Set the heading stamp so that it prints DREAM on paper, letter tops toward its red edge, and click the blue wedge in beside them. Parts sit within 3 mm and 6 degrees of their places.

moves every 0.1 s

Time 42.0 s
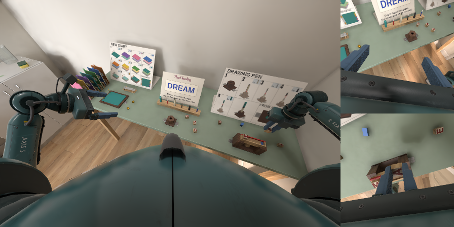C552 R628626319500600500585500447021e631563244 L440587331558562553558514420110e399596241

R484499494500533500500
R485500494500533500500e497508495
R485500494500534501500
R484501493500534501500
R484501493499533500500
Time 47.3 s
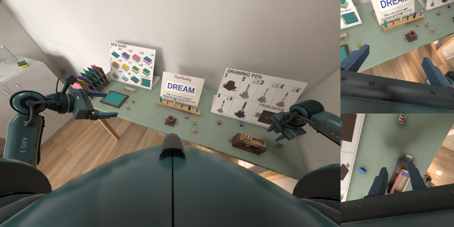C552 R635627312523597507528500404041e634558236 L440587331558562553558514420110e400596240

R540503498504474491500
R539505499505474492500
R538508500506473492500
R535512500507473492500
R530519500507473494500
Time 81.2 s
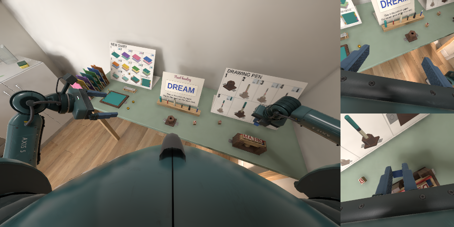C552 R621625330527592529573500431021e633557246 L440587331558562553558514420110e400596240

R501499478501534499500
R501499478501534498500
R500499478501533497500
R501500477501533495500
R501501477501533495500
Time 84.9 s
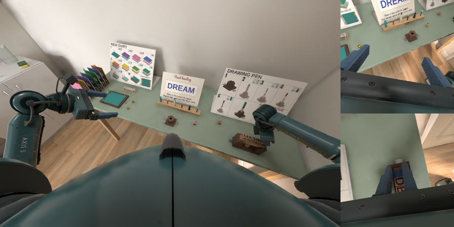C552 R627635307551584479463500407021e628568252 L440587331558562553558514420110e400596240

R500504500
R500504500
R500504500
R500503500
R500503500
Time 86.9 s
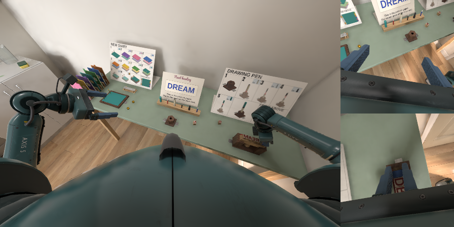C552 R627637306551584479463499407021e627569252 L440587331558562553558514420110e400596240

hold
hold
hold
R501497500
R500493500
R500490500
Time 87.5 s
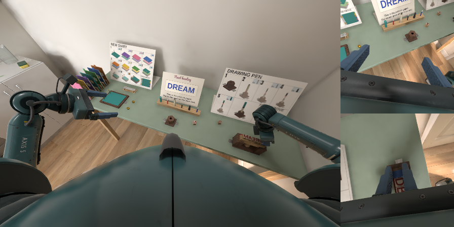C552 R627635306551584479463499407021e628568251 L440587331558562553558514420110e400596240

R500489500
hold
hold
R500500500
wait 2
R500502500
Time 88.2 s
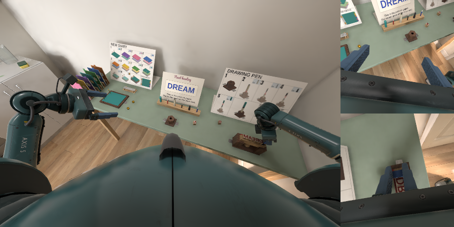C552 R627632306551584479463499407021e628567251 L440587331558562553558514420110e400596240

R501504500
R500505500
R499505501
R499505501
R500505500
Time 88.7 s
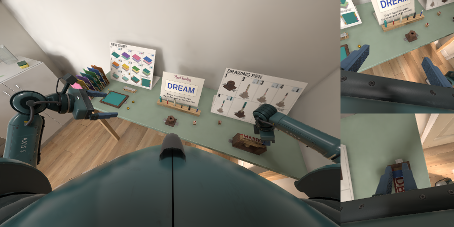C552 R627635307551584479463499407021e628568252 L440587331558562553558514420110e400596240

R500505500
R500504500
R500504500
R500504499
R500504499
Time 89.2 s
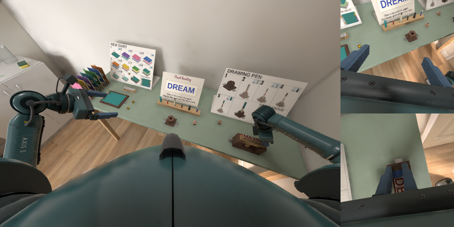C552 R627637307551584479463500407021e627569252 L440587331558562553558514420110e400596240

R500503500
R500502500
R500503500
R500504500
R499504500
R499505500
R499506500
hold
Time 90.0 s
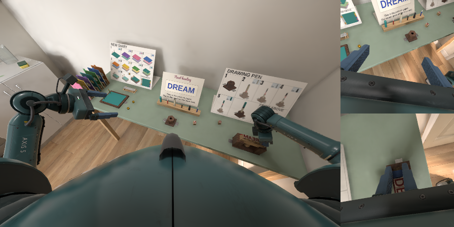C552 R628637307551583479463500407021e627569252 L440587331558562553558514420110e400596241

R500501500
hold
hold
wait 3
R499500500
R499498500
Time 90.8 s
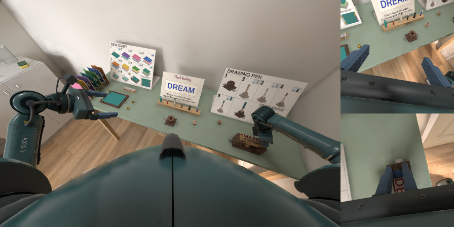C552 R627637307551584480463500407021e627569252 L440587331558562553558514420110e400596240

R499497500
R499496501
hold
hold
R500499500
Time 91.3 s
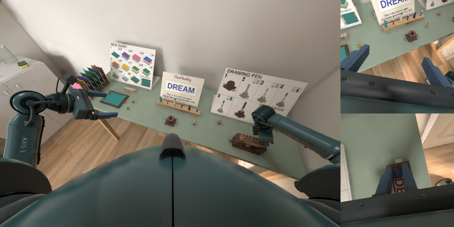C552 R627636307551583479463499407021e627569252 L440587331558562553558514420110e399596240

hold
hold
hold
R500502500
R500503500500500500514
R500503500500500500513
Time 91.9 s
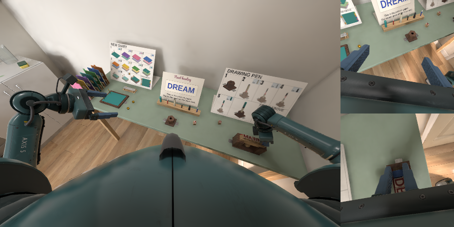C552 R627637307551584479463499407027e627569252 L440587331558562553558514420110e400596240

hold
hold
R500498500
R500487500
R499474500500500500516
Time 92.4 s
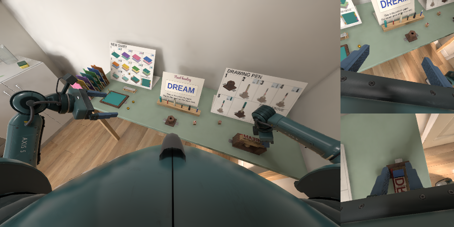C552 R627635307551584479463499407034e628568251 L440587331558562553558514420110e400596240

R495462501
R489455502500500500523
R478456503e502490509
R468462504e499488519
R464469505e500479526
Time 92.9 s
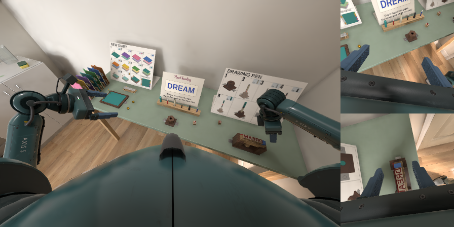C552 R618614308551584480464500407060e630562255 L440587331558562553558514420110e400596240

R467474505e500471529
R476480503500501500500e499474523
R484486502e499479516
R491493500
hold
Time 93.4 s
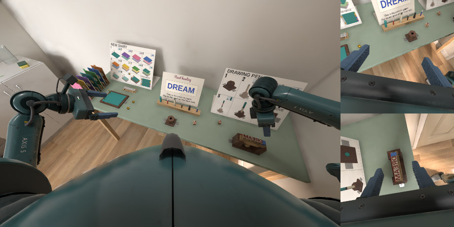C552 R607605309551584480463500407060e629550265 L440587331558562553558514420110e400596240

R499500500
hold
hold
hold
hold
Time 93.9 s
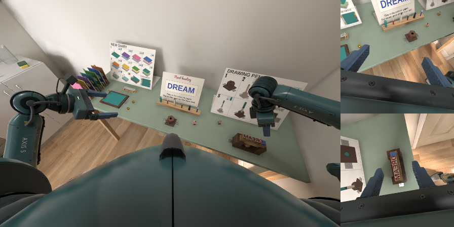C552 R607605309551584479463500407060e629551265 L440587331558562553558514420110e400596240

hold
hold
hold
hold
hold
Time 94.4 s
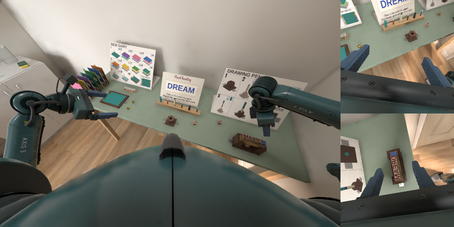C552 R607605309551584479463500407060e629551265 L440587331558562553558514420110e400596240

done
